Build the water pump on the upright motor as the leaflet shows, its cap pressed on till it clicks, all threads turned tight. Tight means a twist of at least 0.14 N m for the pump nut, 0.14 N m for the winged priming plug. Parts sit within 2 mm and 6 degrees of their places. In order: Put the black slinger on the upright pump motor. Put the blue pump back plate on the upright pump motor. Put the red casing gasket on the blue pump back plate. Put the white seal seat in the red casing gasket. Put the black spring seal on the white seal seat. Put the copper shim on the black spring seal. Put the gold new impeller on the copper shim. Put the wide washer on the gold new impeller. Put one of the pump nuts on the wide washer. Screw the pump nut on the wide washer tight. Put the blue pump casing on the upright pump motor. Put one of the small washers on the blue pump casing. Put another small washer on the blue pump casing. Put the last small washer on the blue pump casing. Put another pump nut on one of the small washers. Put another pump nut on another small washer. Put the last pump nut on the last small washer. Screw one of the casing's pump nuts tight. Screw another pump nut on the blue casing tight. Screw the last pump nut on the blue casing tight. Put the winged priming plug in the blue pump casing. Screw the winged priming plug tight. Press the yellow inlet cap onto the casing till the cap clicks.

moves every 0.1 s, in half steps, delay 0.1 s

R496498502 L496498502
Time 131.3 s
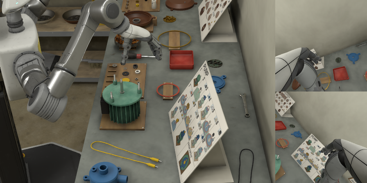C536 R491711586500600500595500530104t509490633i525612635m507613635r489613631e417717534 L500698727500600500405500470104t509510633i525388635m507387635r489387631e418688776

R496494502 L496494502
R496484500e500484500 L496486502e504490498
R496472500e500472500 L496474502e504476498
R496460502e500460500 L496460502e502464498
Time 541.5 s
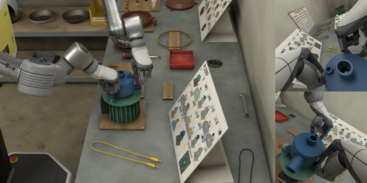C536 R460770618501599512600499498003t516536634i520564635m507547572r489544564e413691531 L487770632489599495452499588004t516464634i517437634m507452571r489454562e440676722

hold
Rt500501500i501498500
Rt500504499i498498499m499500508r500500507 Lt500494499i500502500m500501509r500502509
R498498504500502500500t501517495i500486495m499500505r500500505 L496498502500502498500t502480493i503516494m500501506r500502506
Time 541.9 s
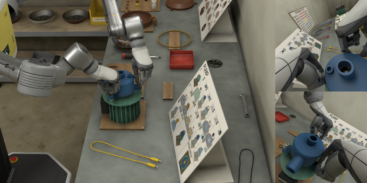C536 R460770618500599512600500497002t516537633i519563634m507547576r489543567e413691531 L488770632489599494452500588002t516463634i517437634m507454576r489456567e440676722

R498498504500508500500t503529488i503473487m500500501r500501501 L496500502500510498500t504468486i506528487m500500501r500500502
R498498502500530500500t502524490i503477489m500500497r500500497e520502524 L498500502500530500500t504468485i506528485m500500497r500500497
R496498504500552500500t501519493i503482493m500500497r500500497 L498498500500550500500t503470486i505527486m500500497r500500497
R496498504498564500500t501515495i502486495m500500497r500500497 L498498502500564500500t503472488i505524489m500500497r500500497
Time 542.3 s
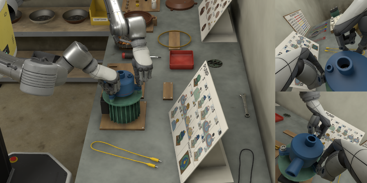C536 R460770618503599513597500477000t517539633i521561634m507547575r489544566e416692535 L488770632489599497470500596000t517461633i518439634m507453574r489456566e442688726

R496498506498578500500t501518494i500484493m500500497r500501497e553508573 L498498500500580500500t502474489i504522490m500500497r500499497e517596462
R496498506500594500500t501519493i501482492m500500497r500501497 L498498498500594502500t502477491i503520491m500500497r500499497
R496498506498602500500t501521492i502480491m500500497r500501497e555512591 L496498498500600502500t501480493i503518493m500500497r500499497
R496498506498598502500t501517494i502483494 L496500498500598502500t501485495i502514495
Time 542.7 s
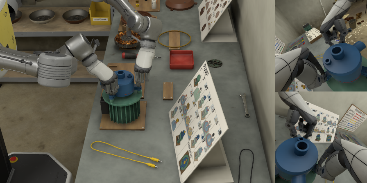C536 R459770619510599508558501418000t517538633i517562634m507547570r489545562e427695550 L488770632490599505541500591000t517461633i517438634m507453570r489455561e444704714

R496498504496562502500t500507498i501494498m500500501r500500501 L496500498500564502500t500494498i501505498m500500501r500500501
R496498504498518500500t500499500i501500500 L496498500502520502500t500501500i500501500
R498498502498466500500i501500500 L496498502502466500500i500499500e503492540
R500500500498424500500t500499500i501500500 L498498504502424498500t500500499
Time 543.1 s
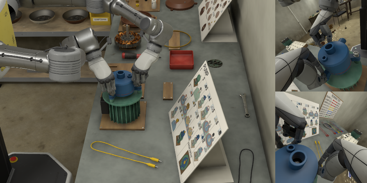C536 R460770619511599507551500414003t516537633i518564635m507547572r489545563e429695555 L488770632490599506549500587002t516463634i517437635m507453571r489455563e444706706

R500498500500402500500t500499500i501500499e457482425 L498498506500402500500t500500499i500499499e496456614
R498498500500398500500t500501500i500499499 L496498506498398500500t500499499i500501499
R498496496502412498500t500501500 L496496504498410498500
R498498496502428498500t500498501i498504501m500500508r500498508 L494498502498428498500t500499500i500501500m499500508r500502508e488416520
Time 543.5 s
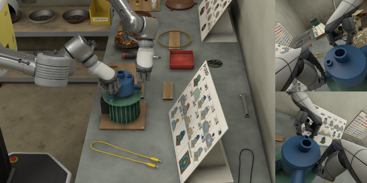C536 R460770619504599511594500465003t516536634i518564634m507547572r489545563e419692539 L488770633488599499483499599003t516464633i517435634m507453572r489455563e443693726

R500498498502436500500t500501500i499502501e457492449 L496498502498436498500t500492498i501507498m499500506r500501506
R500498498502454500500t501513496i501490497m500500504r500500504 L496498504498454500500t502480493i503518493m500499502r500500502
Rt503526490i504476490m500500497r500501498 Lt504468486i506529486m500500497r500500497
R498500500502514500500t504533485i506470485r500500497 L498498500498514498500t504467484i507531484m500500497r500500497
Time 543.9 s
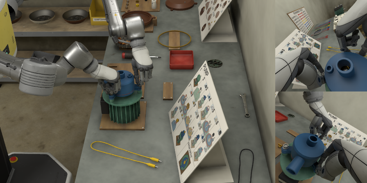C536 R460770618501599512600500495000t517539633i519562634m507547576r489544568e413691531 L488771633489599495454499589000t517461633i517438634m507453575r489456566e440677723

R498498502502544500500t503530487i504473487m500500497r500500497 L498498500500544498500t504466483i507532483m500500497r500500497
R498498504500560500500t503529487i504475488m500500497r500500497e541506551 L498496502500560500500t504466483i506530484m500500497r500499497
R496498504498574500500t503528488i505476489m500500497r500500497 L498496500500574502500t503469486i505527486m500500497r500499497
R496498504498588500500t502526489i503479490m500500497r500501497e557510583 L496498498500590502500t503473488i505526488m500500497r500499497e511594436
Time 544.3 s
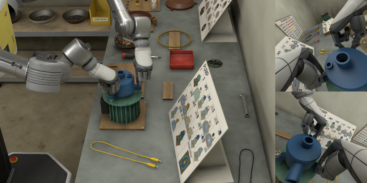C536 R459770618506599511587501450000t517539633i517562634m507547573r489544564e420693540 L488771633489599501499499600000t517461633i518438634m507453572r489455563e443695725

R496500504498598500500t502523491i503481492m500500497r500501497 L496498498500600502500t502475490i504523490m500500497
R496498504498602500500t502520492i502483493m500500497r500501497e549516591 L496498496500604500500t502478491i503521491m500499497r500499498
R498498504498580500500t501511497i498491497m500500499r500500499 L496498496500580502500t501489496i502511496m500500499r500499500
Rt500501500i501499500m500500502r500499502 L494498500500540502500t500500499i501500500m500500502r500500501
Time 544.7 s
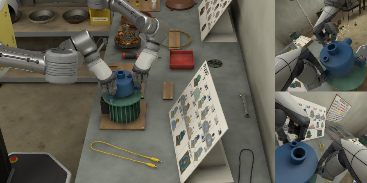C536 R459770619512599506542501409000t517539634i519563634m507547570r489545562e429696555 L488771632490599506557500582000t517461633i517437634m507452569r489454561e444707704

R498498502498486500500t500499500i501500500 L496498500502488500500t500501500
R500498502498438500500i501500500 L498498504502438500500i500499500r500501501e503482582
R500498500498410500500t500500499i501500499 L498496506500408500500t500499500
R498498500500398500500t500499499i500501499e449486413 L496496508498398500500t500500499i500499500e494444610
